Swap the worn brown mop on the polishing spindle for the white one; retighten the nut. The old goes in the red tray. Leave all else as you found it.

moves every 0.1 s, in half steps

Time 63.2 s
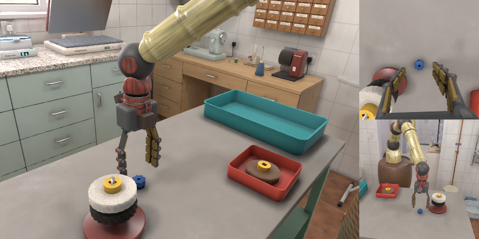C525 R476608399501600499572500569080e562481375

R506528499502484501500
R504510498
hold
hold
R503504500500500500460
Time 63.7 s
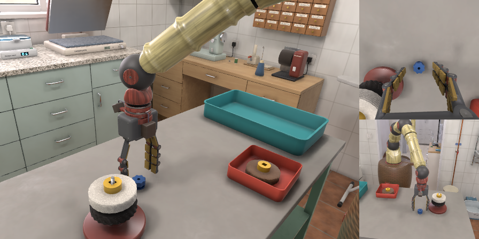C525 R476612399500600500567500574080e561483375

R503514500500500500460
R503518500500500500460
R500512500
R501504498
R503498500500500500460
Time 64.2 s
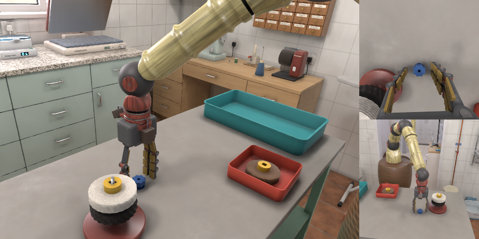C525 R476617399501600500567500574066e559486376

R503496500500500500460
R503496500499500502460
R504496498499500502460
R503496500502500501460
hold
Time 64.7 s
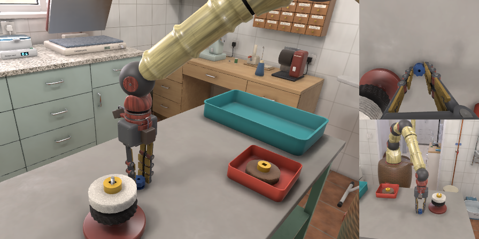C525 R476617399500600500567500574031e559486376

R503496500
hold
hold
R503476500500498500500
R503454500500494500500
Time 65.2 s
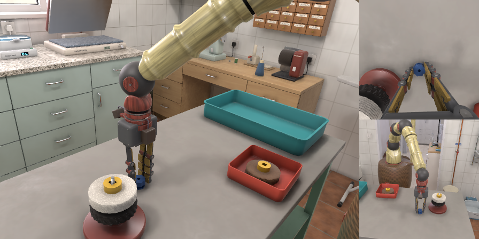C525 R476616399500600500566500575031e560485376

R502428497500490500500
R503414492500488500500
R500402486500486500500
R499398477498484499500
R491400464498484499500
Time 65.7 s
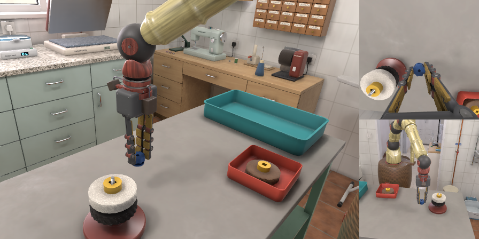C525 R476593396500600500557500582031e566473372

R487408449498486499500
R484430432501486498500
R480452417500486500500
R480474407500484500500
R477486408500484500500
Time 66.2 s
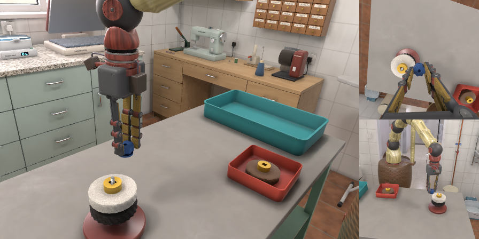C525 R470577377500600501545499589030e567468363

R482494421498486499500
R488502440497486500500
R494512467499490502500
R499514487499494502500
R503508495499496502500
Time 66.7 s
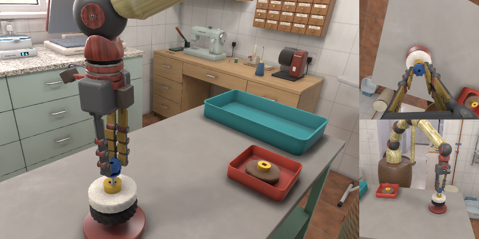C525 R466580363501600500536499593030e564471357

R504500498
hold
hold
R503500500
R503504500
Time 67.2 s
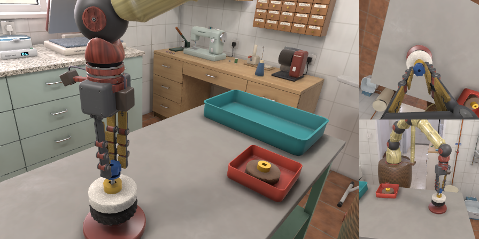C525 R466580363500600500535500594030e564471357

R504506501
R504506501
R503506500
R503506500
R503506500
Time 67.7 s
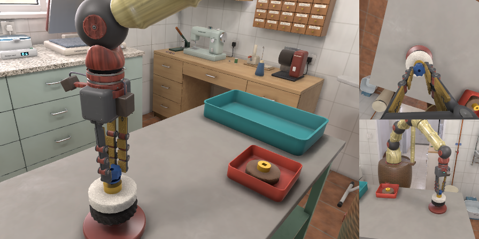C525 R466583363500600500535500594030e564472357

R503506500
hold
R503500500
hold
hold
R503500500500520500500
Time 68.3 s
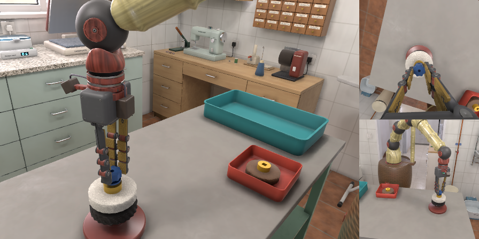C525 R467584363500600500535500594031e563473357

R503500500500542500500
R503500500500572500500
R503500500500596500500
R503500500501606498500
R503500500501608498500
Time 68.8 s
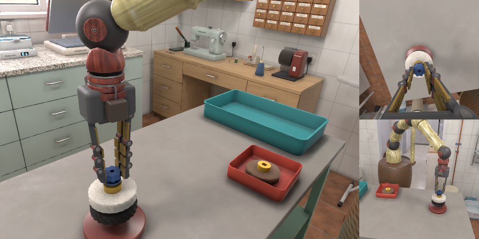C525 R466584363500600500586500550031e563473357

R504500501501608498500
R504500501501610498500
R504500501501610498500
R504500501501608498500
R504500501501608498500
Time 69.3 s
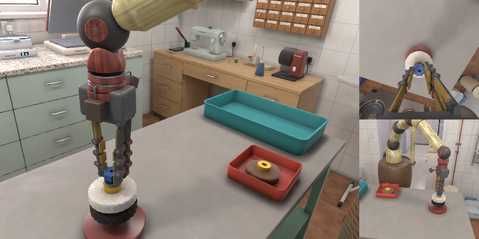C525 R466584363499600500589500455030e564473357

R504500501501610498500
R504500501500610497500
R506500499500608497500
R506500499500608497500
R506500499500610497500
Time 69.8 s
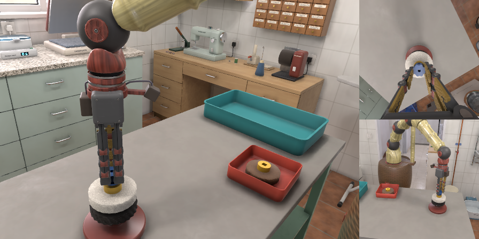C525 R466584363499600500510500400031e564472357

R506500499500610497500
R506500499500608500500
R506500499500608500500
R506500499500610500500
R504500498501610498500
